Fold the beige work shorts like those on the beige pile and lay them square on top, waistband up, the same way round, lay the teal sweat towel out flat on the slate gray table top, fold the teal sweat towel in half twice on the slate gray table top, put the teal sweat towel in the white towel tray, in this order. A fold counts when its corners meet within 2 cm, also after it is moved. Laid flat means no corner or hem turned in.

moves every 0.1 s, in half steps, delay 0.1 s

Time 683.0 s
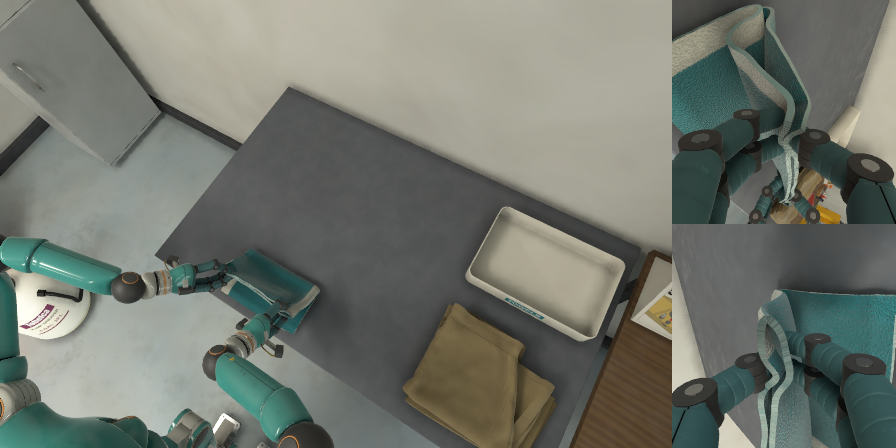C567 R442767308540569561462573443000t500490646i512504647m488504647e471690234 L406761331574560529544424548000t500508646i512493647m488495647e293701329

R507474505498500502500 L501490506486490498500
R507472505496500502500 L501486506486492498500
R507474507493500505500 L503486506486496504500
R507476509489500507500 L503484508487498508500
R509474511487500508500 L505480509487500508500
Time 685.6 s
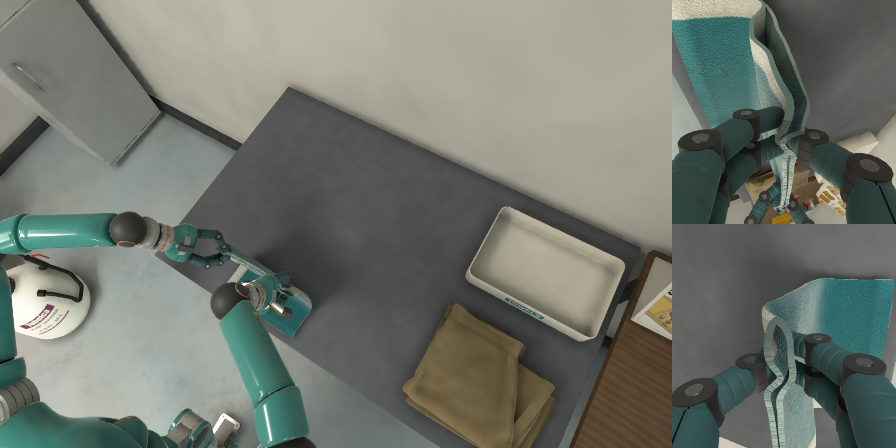C567 R447744315520593531450538422000t500491646i512504647m488504647e468679230 L410741338557582503550462578000t500507646i512493648m488495647e301687326

R495476493493500505500 L495476493491500505500
R493474491493500505500 L495474493491500505500
R495474489491500505500 L495472491491500505500
R493474489491500505500 L493472489493500505500
R493472489493500507500 L493472489493500505500
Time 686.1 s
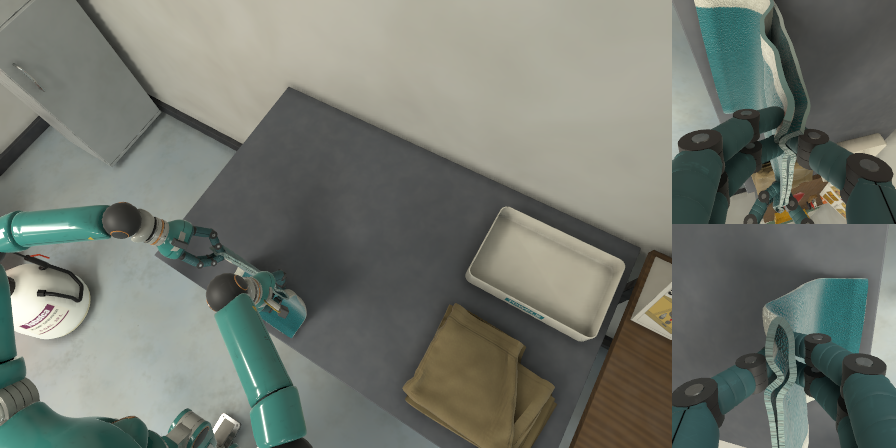C567 R445737313516596524448529420000t500491646i512504647m488504647e466678230 L408734336553584496552471580000t500507646i512493648m488495647e302685326

R493474489493500507500e492486499 L493474491491500505500e505484493
R495474491491500505500 L495476491491500507500e507486495
R493476489491500505500 L493476491493500507500e506492497
R493480489 L493478491494500503500e500492496
R493480489496500502500 L493480491496500502500
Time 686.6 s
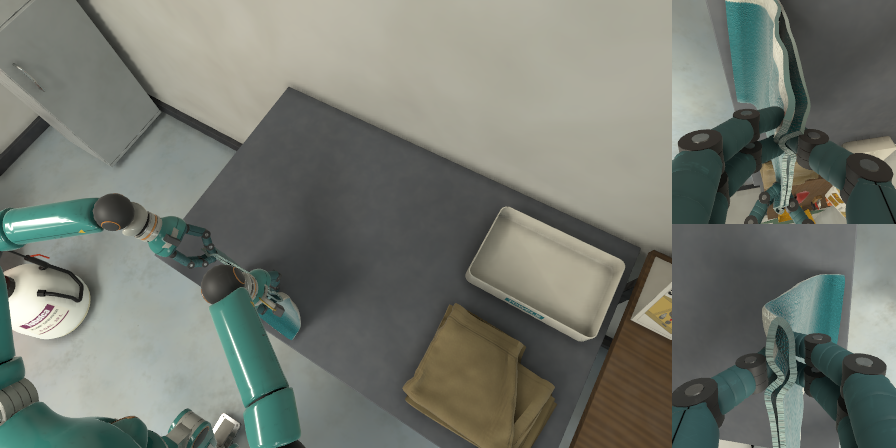C567 R443731310511598517447521418000t500491646i512504647m488504647e465675230 L406728333549586490553479582000t500507646i512493647m488495647e303683325

R493476489 L493478489
R493478489 L493478489498500500500
R493480489498500500500 L493478489496500500500
R493478489496500502500 L493476489496500502500
R493478489 L493478489
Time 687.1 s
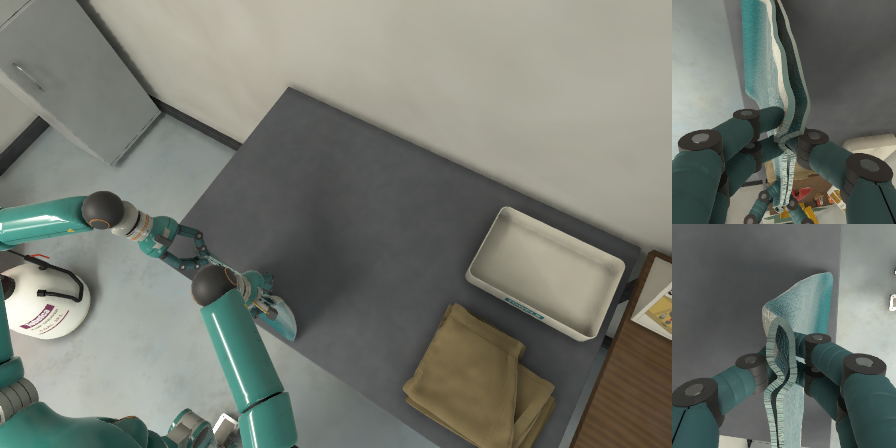C567 R440724306510598515447518417000t500491646i512504647m488504647e464672229 L404722330548587488553482583000t500507646i512493647m488495647e302680323

R493478489 L493480489498500502500
R492480487498500500500 L492480487
R492484487496500502500 L492482487498500500500
R493486489 L492486487496500502500
R493486489 L492488487
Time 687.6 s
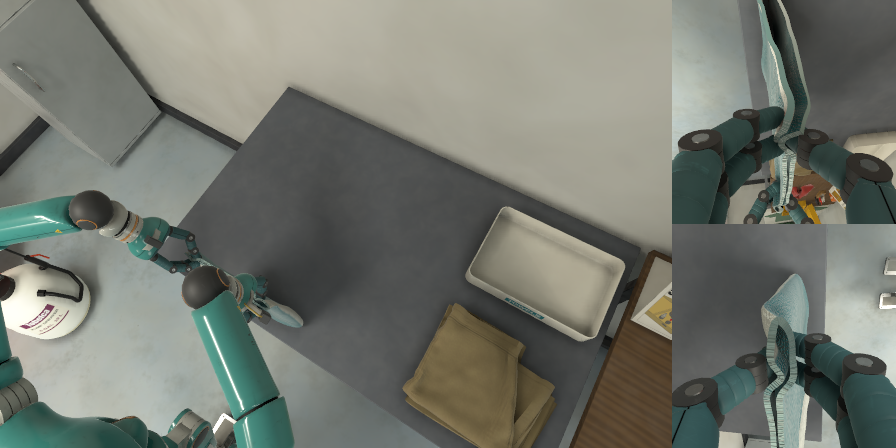C567 R438720303508599513446516417000t500491646i512504647m488504647e464671227 L402717326547587487553484583000t500507646i512493647m488495647e301679322

R492490487498500500500 L492490487
R490494485496500502500 L490492487498500500500
R488496485 L490496485
R490498485e499490490 L490498485
R490498483 L490498483
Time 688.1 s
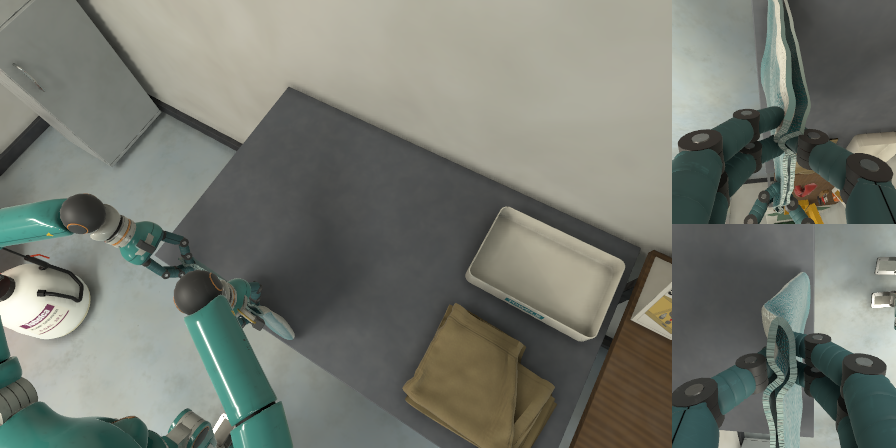C567 R436718299507599512446514417000t500491646i512504647m488504647e464670226 L400715323546587485553486583000t500507646i512493647m488495647e299678322

R488498481 L488498481
R488498479 L488498479
R488498479 L488498481
R488498481 L488498481
R488500483 L488498481
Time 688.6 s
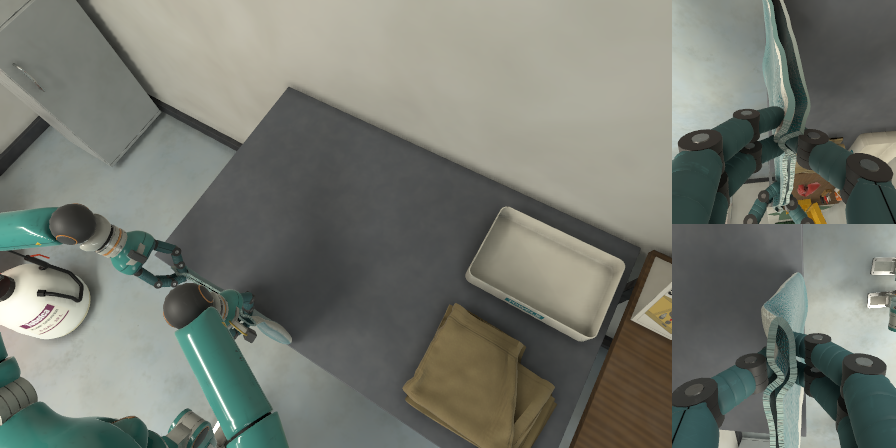C567 R432717293507599512446514417000t500491646i512504647m488504647e465668222 L396715317546587485553486583000t500507646i512493647m488495647e295677320

R488500483 L488500483
R490498485 L490500485
R493498489 L495498489
R495500493 L495500493
R497504494 L495504495
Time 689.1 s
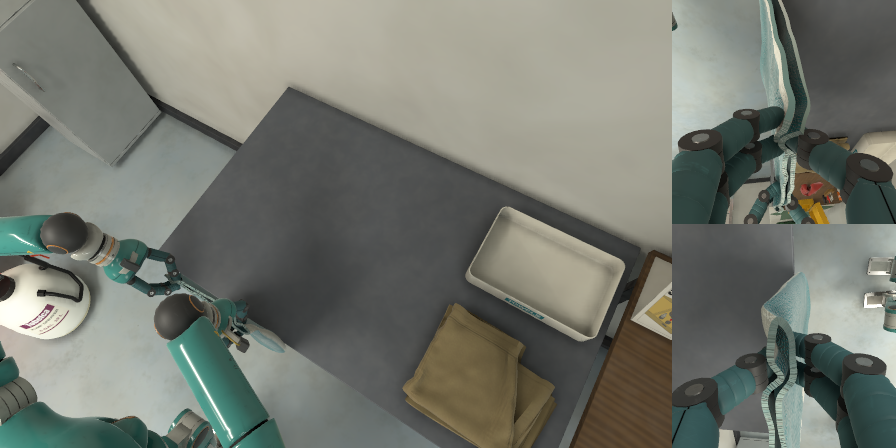C567 R430717290507599512446514417000t500491646i512504647m488504647e465667220 L394715313546587485554485583000t500507646i512493647m488495647e293677320

R498508496 L498508496
R498516498 L500516498
R498522498e502500498 L498522498
R500526498 L498526498
R498528498 L498528498
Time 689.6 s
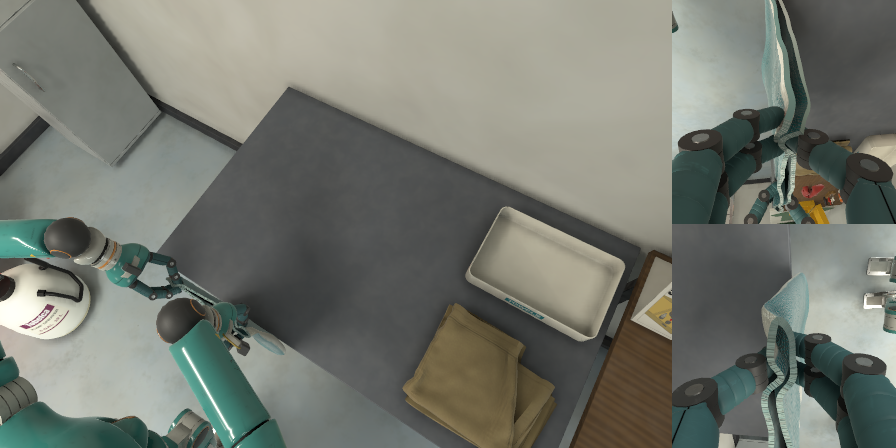C567 R429721289507599512446514417000t500491646i512504647m488504647e466668220 L393718313546587485553486583000t500507646i512493647m488495647e291678320

R500530498 L498530498e498502500
R500526498 L500526498
R500520498 L500520498
R500516500 L500516500
R500508500 L500508500
